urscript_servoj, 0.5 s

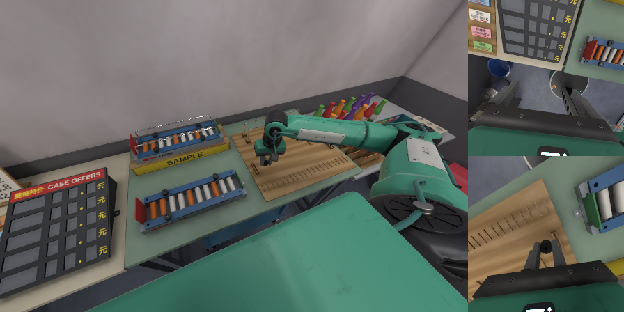R joints 58 66 -69 124 -106 90 -108, 455 -311 941, 0 0 -100, 28 96 0, 23. L joints 19 104 -1 132 112 -94 41, 352 413 1173, 0 0 -100, 0 -100 0, 110. Torso joints 689. Base. Head -22 50. Camera 125 -29 1476, 60 -24 -77, -37 -93 0
servoj([1.0075, 1.1432, -1.2071, 2.1587, -1.8466, 1.5653, -1.8850]) # right
rq_move(201) # right
servoj([0.3324, 1.8161, -0.0192, 2.3077, 1.9592, -1.6441, 0.7087]) # left
rq_move(0) # left
set_torso([0.689])
set_base([0.000, 0.000, 0.0000])
set_head([-0.3842, 0.8713])

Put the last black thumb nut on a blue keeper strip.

servoj([1.0361, 1.0225, -1.2434, 2.2200, -1.8723, 1.6247, -2.0647]) # right
rq_move(221) # right
servoj([0.3334, 1.8160, -0.0198, 2.3078, 1.9594, -1.6442, 0.7087]) # left
set_head([-0.3829, 0.8714])
